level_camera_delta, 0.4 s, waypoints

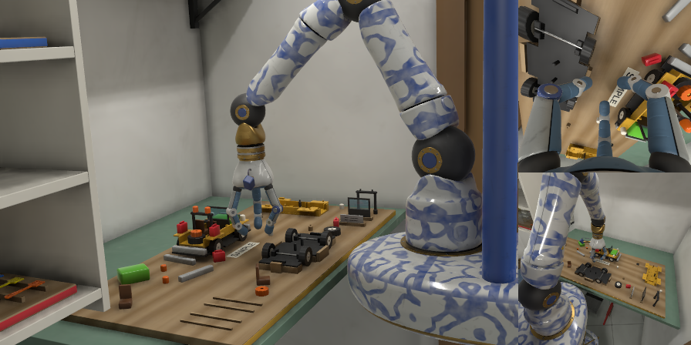R -29 392 1374, 1 100 -1, -83 2 56, 43, tips 0 -29 147, 26 15 146, -25 15 147. Base. Camera 471, -1 20 98, 100 6 0

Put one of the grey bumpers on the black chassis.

R388517414501522502501i500500500m500500500 B500500500
